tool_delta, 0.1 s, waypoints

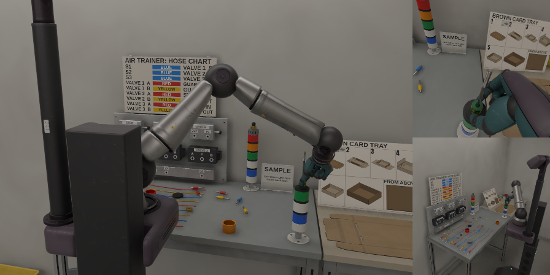R 337 421 1129, -34 91 25, 59 0 81, 15, tips 15 23 125, 16 62 126, 7 44 69, -10 42 61, -21 40 55. Base. Camera 641, 0 24 97, 100 -1 0

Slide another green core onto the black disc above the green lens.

R481481484499500501532t500475500i499529499m500500502r500498503l500499503 B500500500
